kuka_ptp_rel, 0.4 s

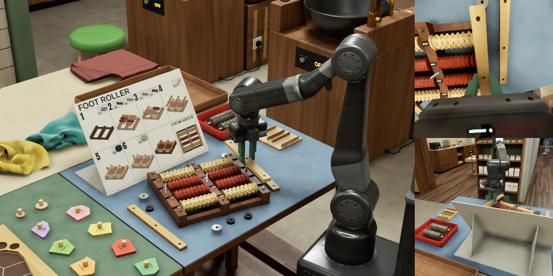R joints -11 13 100 0 67 40, 424 2 101, 0 0 -100, -49 -87 0, 24. Torso joints 299. Base. Camera -529 1541 1168, 51 -71 -48, -81 -58 -1

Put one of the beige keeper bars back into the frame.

PTP_REL {A1 -0.01, A2 0.48, A3 0.67, A4 0.00, A5 -1.15, A6 0.01}
GRIP(13.8)
